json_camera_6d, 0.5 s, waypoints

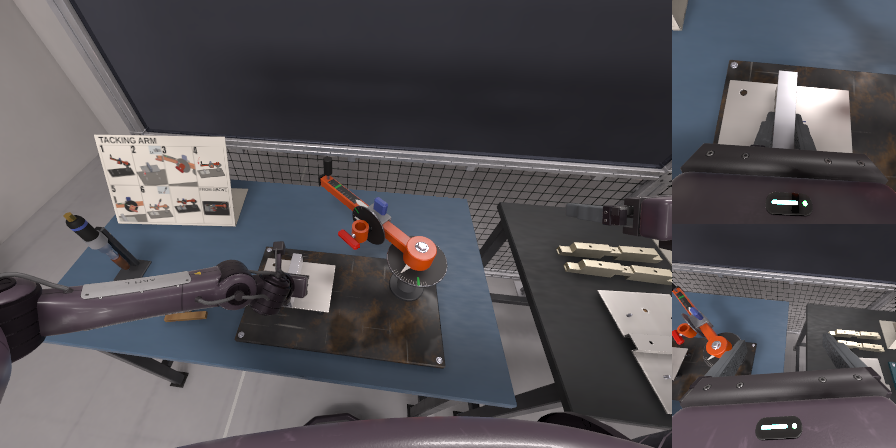R 429 -26 427, 6 -15 99, 99 -9 -7, 110. L -116 146 753, 7 5 100, 99 10 -8, 25. Base. Head -5 50. Camera 767, 0 -64 -77
{"right": {"position": [0.429, -0.026, 0.427], "rotation": [-0.095, -0.985, -0.146, 0.994, -0.085, -0.074], "gripper": 0.110}, "left": {"position": [-0.116, 0.146, 0.753], "rotation": [0.102, -0.994, 0.043, 0.992, 0.098, -0.077], "gripper": 0.025}, "base": [0.000, 0.000, 0.000], "head": [-0.092, 0.879]}

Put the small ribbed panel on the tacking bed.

{"right": {"position": [0.428, -0.026, 0.426], "rotation": [-0.096, -0.984, -0.148, 0.993, -0.086, -0.075], "gripper": 0.110}, "left": {"position": [-0.117, 0.148, 0.753], "rotation": [0.104, -0.994, 0.042, 0.992, 0.100, -0.081], "gripper": 0.000}, "base": [0.000, 0.000, 0.000], "head": [-0.093, 0.879]}
